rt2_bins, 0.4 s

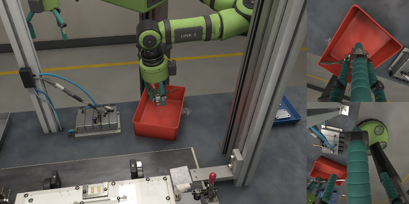R 413 2 248, 0 0 -100, 0 -100 0, 102. L 304 338 86, -13 8 -99, 99 1 -13, 37. Camera 876 752 671, -60 -46 -65, -60 80 -1

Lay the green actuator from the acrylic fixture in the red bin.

0 128 128 128 128 128 128 0 127 130 108 128 128 126 187
